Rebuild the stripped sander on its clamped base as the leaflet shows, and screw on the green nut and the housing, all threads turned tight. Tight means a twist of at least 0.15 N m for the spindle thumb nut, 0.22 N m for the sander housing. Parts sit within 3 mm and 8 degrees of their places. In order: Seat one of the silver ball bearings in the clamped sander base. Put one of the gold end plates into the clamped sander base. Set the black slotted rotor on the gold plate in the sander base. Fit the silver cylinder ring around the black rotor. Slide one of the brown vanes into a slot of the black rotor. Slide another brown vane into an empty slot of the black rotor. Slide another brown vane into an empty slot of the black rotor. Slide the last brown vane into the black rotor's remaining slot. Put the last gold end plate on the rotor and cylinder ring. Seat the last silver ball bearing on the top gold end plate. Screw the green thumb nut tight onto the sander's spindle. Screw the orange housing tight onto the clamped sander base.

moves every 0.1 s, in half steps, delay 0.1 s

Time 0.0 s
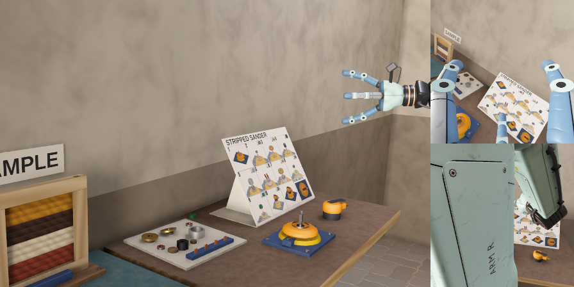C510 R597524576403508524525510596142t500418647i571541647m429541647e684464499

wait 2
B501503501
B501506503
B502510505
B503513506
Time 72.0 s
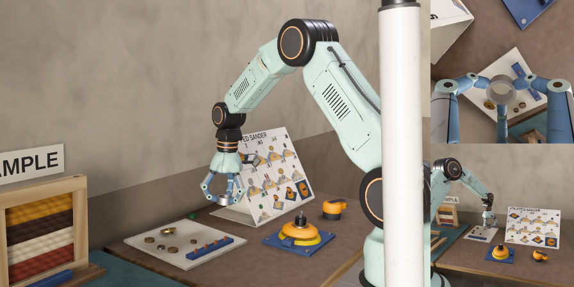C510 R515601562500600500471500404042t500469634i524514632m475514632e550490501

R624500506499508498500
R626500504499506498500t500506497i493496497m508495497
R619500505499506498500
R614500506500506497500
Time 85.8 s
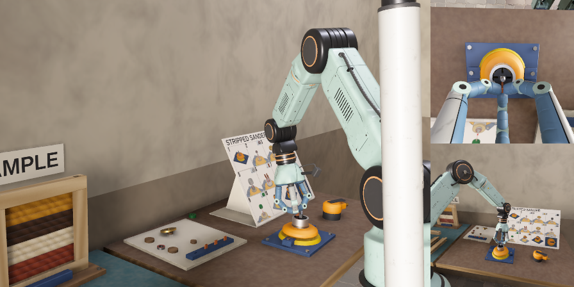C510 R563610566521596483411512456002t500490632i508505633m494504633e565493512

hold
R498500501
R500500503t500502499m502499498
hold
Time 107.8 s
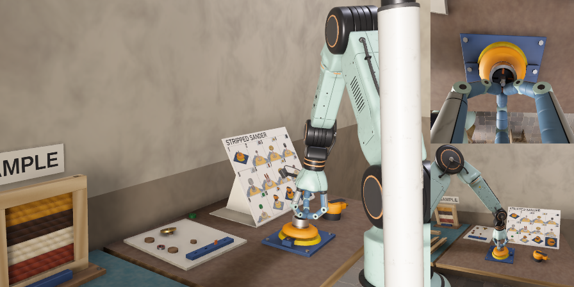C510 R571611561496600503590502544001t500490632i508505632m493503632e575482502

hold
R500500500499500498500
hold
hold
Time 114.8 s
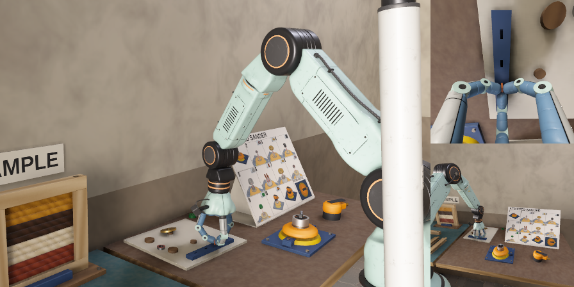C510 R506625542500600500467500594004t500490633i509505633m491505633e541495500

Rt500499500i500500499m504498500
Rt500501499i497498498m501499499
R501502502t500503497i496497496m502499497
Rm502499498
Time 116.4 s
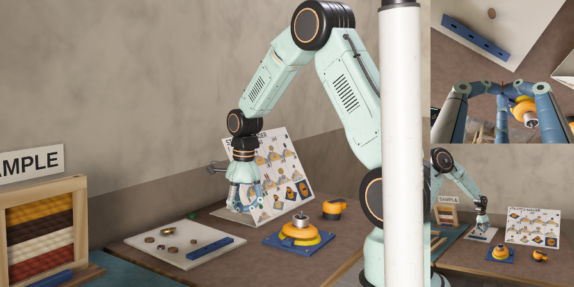C510 R524603548502600503570496571001t500491633i508505633m494504632e555481492

R555500516504590502500i497495497m501500499
R555500516506588501500
R554500518506588501500
R552500516505588503500
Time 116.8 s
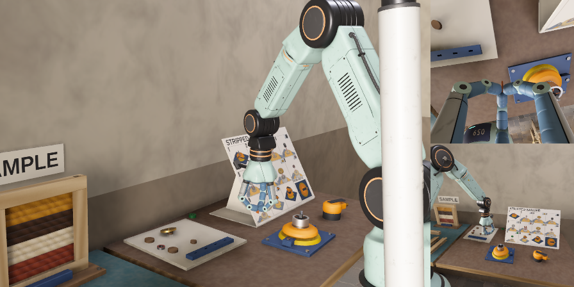C510 R536603551503600505599496512001t500491633i508505633m493504632e560480492

R552500516505590503500
R554500518507590502500
R554500518507586502500
R552500516505582503500
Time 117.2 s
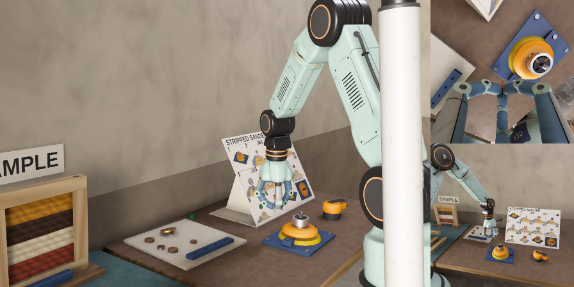C510 R548603555505600507585500447001t500491633i508505633m493504632e564479493

R554500515505570503500
R558502517505558503500
R554506518504540502500
R540512514503520500500
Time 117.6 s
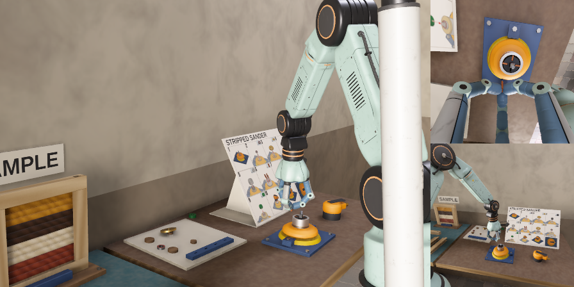C510 R560604559505600508549504413001t500491633i508505633m493504632e569478494

R522514508502506499500
hold
R500502500500500500500
hold
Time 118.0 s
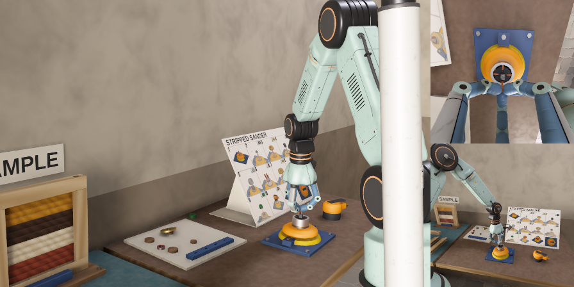C510 R564606560506599508544505410001t500491633i508505633m493504632e570479497

hold
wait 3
R500502500500502500500
R500506500498504501500m501500500
R500510500
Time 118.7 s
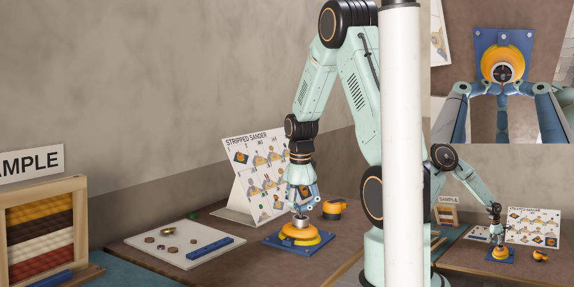C510 R564606560506600508543505410001t500491633i508505633m493504632e570479497

R500510500498502501500
R499510498
R500510500
R500510500
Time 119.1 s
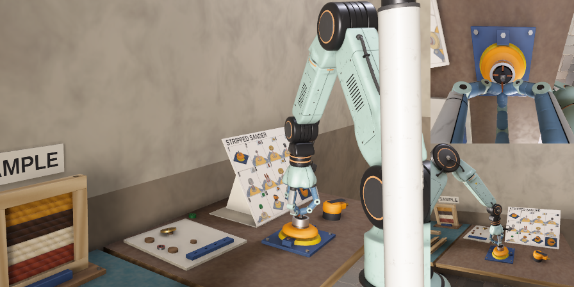C510 R564608560505600507542504409001t500491633i508505633m493504632e570480498

R500508500
hold
R500502500
hold
R497500500
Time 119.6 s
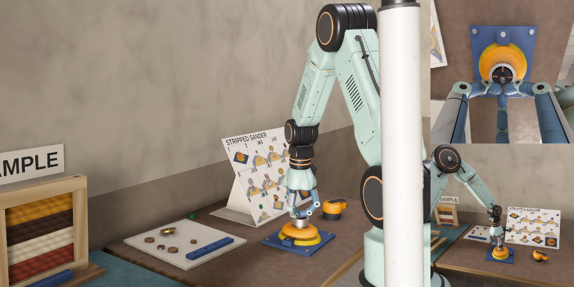C510 R564610560505600507542504409001t500491633i508505633m493504632e570481499

R497500500
hold
R500502500498500501500
R500502500497500503500
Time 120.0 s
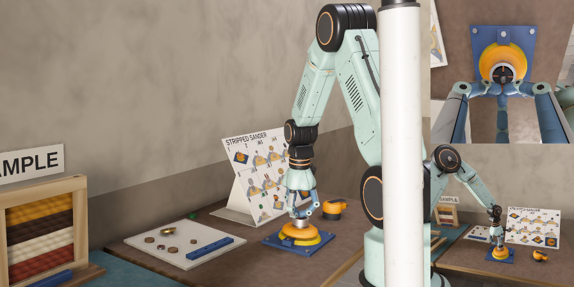C510 R564610560505600507542504409001t500491633i508505633m493504632e570481499

R501504502494500505500
R501506502492500506500
R501506502492500506500
R501506502494500505500
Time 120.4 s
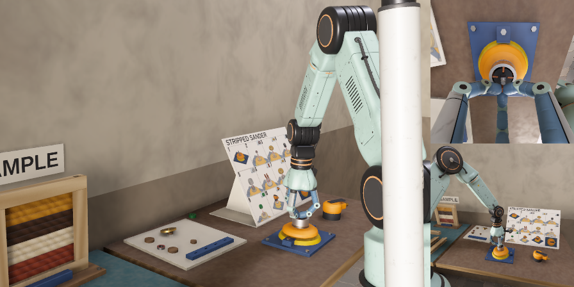C510 R564611560501600502542502409001t500491633i508505633m493504632e570482501

R501504502495500504500
hold
hold
hold
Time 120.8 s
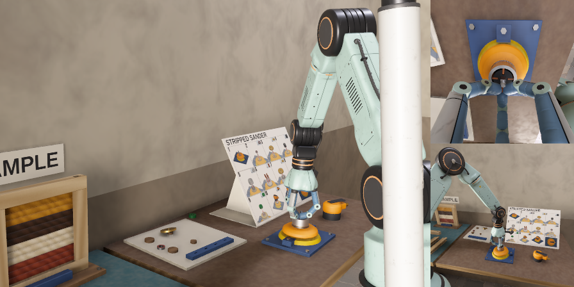C510 R564611560499600500542500409001t500491633i508505633m493504632e571483503

hold
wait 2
R500502500
hold
hold
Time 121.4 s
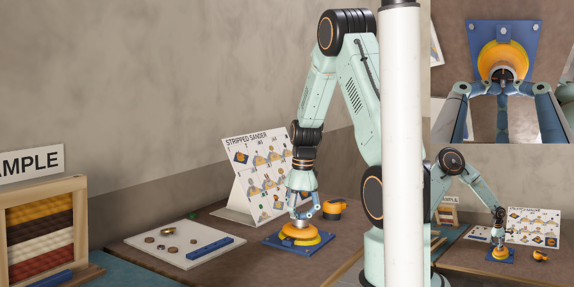C510 R564612560499600500542500409001t500491633i508505633m493504632e571483503

hold
Rt500502499i498498499m500499500
Rt500501500i499500500m501500500
Rt500498500i502501500m498501500
Rt500495500i504502500m496503500
Rt500489499i510505499m490506499
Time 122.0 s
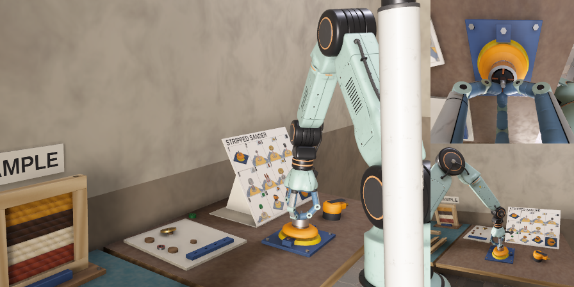C510 R564612560499600500542500409002t500490633i508506634m493504633e571483503

Rt500479501i519510499m481511500
Rt500480503i519510503m481511504
Ri514508503m486508504
hold
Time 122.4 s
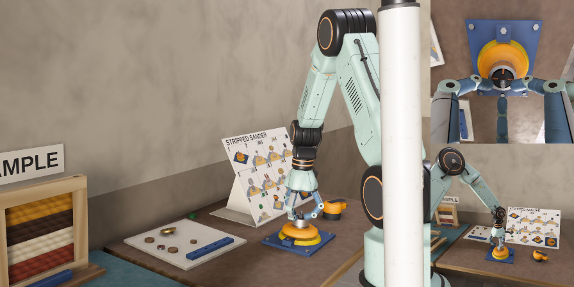C510 R564612560499600500542500409038t500471634i523514633m477513633e571483503

Rt500497501
Rt500499500i503502501
hold
R500488500i503502502
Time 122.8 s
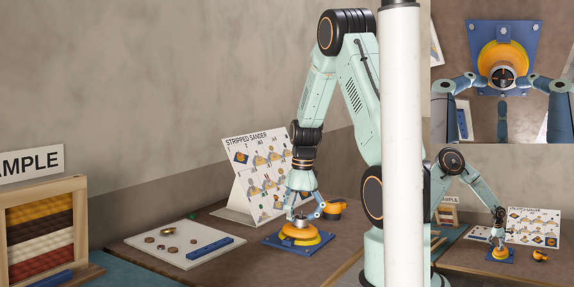C510 R564611560499600500542500409052t500465636i529516635m471517636e571483503

R499466498i503502502
R479456499500488500500i501501501
R444464502500470500500i499500500
R419480505500446500500i499499499
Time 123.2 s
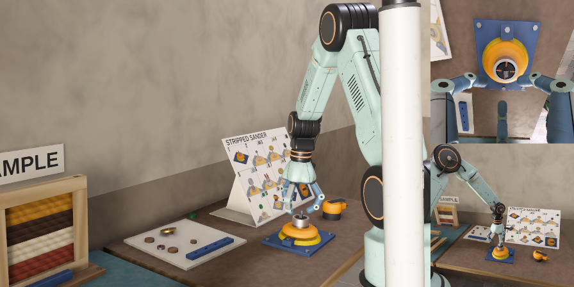C510 R561605560499600500548500412054t500465636i531518637m471517636e571481500

R413500505500424500500
R417510504498412501500
R424510503498406501500
R430510504500406500500
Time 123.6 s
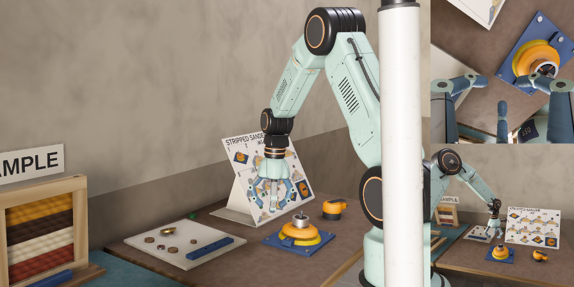C510 R543604561500600498588500453053t500465636i530517636m471517636e564483500

R430510504501406502500
R427510503500406503500
R427510503498408501500
R430510504500408500500
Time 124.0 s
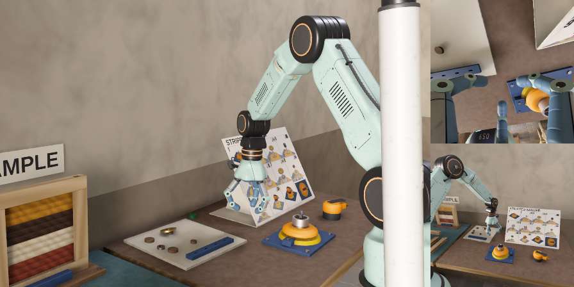C510 R527607562500600498597500523053t500465636i530517636m471517636e557488502

R430510504501406502500
R429510502500406503500
R429510502500408503500
R430510504501408502500
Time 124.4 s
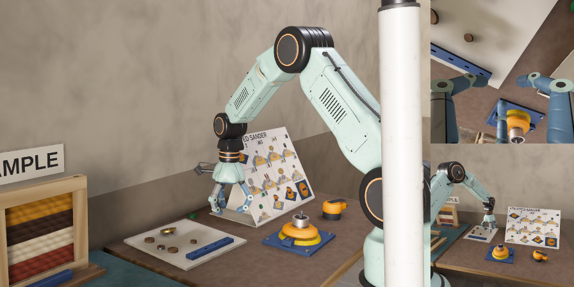C510 R511609563501600498559501581053t500465636i530517636m471517636e549493504

R430510504501408502500
R427510503501406502500
R429512502500406503500
R430516504500408503500
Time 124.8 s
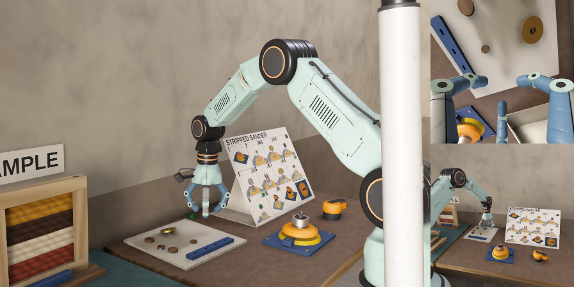C510 R496611563501600500492501600053t500465636i530517636m471517636e541500506

R430518504501414502500
R427520503501424502500
R427522503501440502500
R434524503501458502500
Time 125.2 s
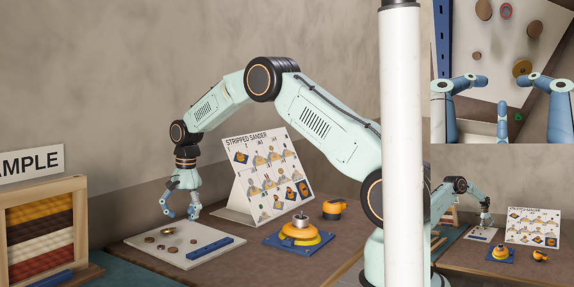C510 R480615564500600500436500577053t500465636i530517636m471517636e533510507

R450520503500478500500
R467514501
R487506500501498502500
hold
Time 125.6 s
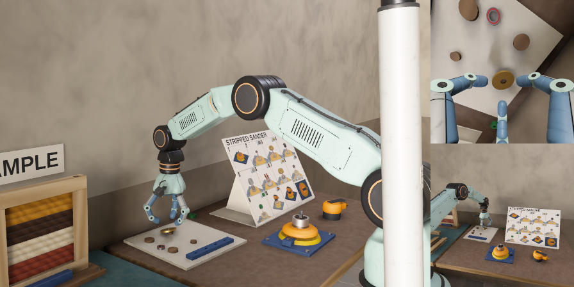C510 R470619565501600500426501567053t500465636i530517636m471517636e527521509

hold
R500500500
hold
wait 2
R498512501
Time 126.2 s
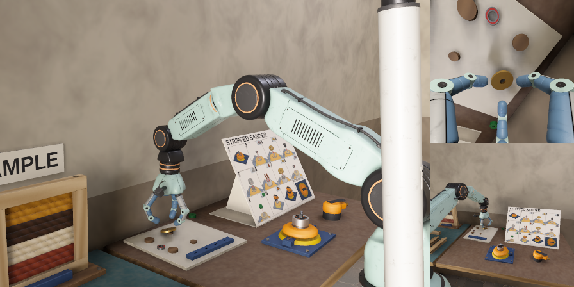C510 R470619565500600500425500567053t500465636i530517636m471517636e527520509

R498524501
R498530501
R498530501
R500524500
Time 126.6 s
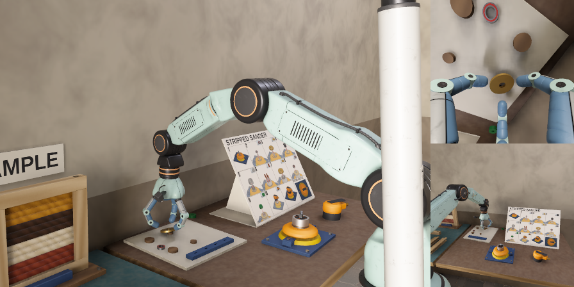C510 R470623565500600500425500567053t500465636i530517636m471517636e526523509

R500516500
R503508497
R505504496
R506500495
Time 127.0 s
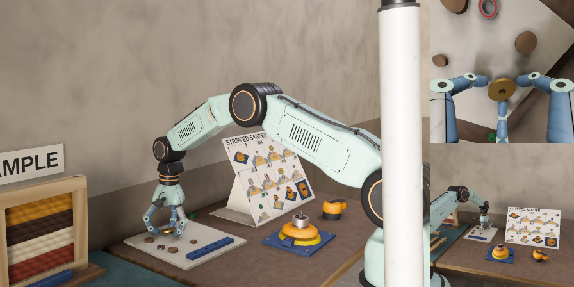C510 R470627565500600500425500567053t500465636i530517636m471517636e525525510

R506500495
R505498493
R506500492
R508500494
